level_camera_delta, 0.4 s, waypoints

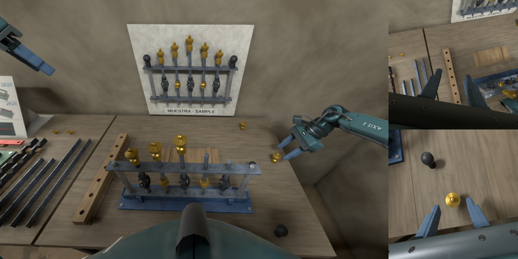R 373 494 394, -47 88 1, 2 0 100, 51. L -376 142 374, 18 90 39, 89 1 -45, 44. Base. Head 0 43. Camera 566, 0 69 73, 100 0 0

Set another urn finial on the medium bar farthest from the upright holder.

R480528499 B500500500
